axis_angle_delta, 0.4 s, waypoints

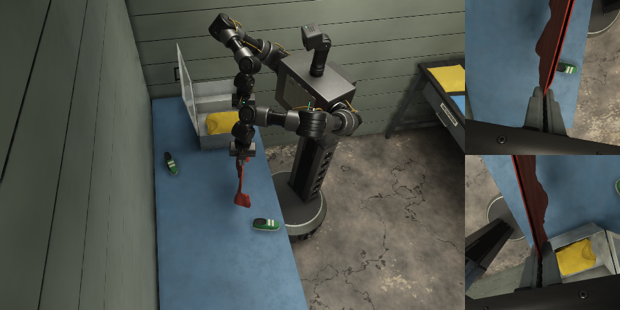R 388 -104 504, 0 0 -100, 83 -56 0, 3. L 553 137 504, 0 0 -100, -82 57 0, 2. Base. Camera 1086 885 1772, -33 -51 -80, -84 54 0

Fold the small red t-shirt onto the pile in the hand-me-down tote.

right position: 0.0 0.0 0.0; gripper: 0.6
left position: 0.0 0.0 0.0; rotation: 0.26 0.18 -0.95 0.1; gripper: 0.0
base: 0.0 0.0 0.0
